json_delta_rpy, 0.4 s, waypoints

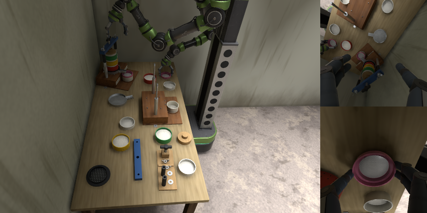R 282 -137 27, -2 17 -99, -99 -10 0, 86, tips 0 -51 145, 12 51 147, -12 52 146. L 664 117 513, 0 0 -100, 90 43 0, 102, tips 0 60 145, 12 -59 147, -12 -59 147. Base. Camera 533 1483 1135, -10 -73 -68, -99 8 6

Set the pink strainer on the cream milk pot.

{"right": {"position": {"x": 10.7, "y": 13.9, "z": 36.1}, "rotation": {"roll": 0.2, "pitch": -0.5, "yaw": -0.1}, "grip": 0.57, "thumb": {"thumb_x": 0.0, "thumb_y": 19.4, "thumb_z": -1.0}, "index": {"index_x": 0.0, "index_y": -17.0, "index_z": 0.0}, "middle": {"middle_x": 0.0, "middle_y": -17.0, "middle_z": 0.0}}, "left": {"position": {"x": 0.1, "y": 0.0, "z": -0.1}, "rotation": {"roll": -0.3, "pitch": -0.5, "yaw": -0.3}, "thumb": {"thumb_x": 0.0, "thumb_y": -0.1, "thumb_z": 0.0}, "index": {"index_x": 0.0, "index_y": -0.4, "index_z": -0.2}, "middle": {"middle_x": 0.0, "middle_y": -0.4, "middle_z": -0.1}}, "base": {"forward": -0.1, "left": -0.2, "turn_left": 0.0}}
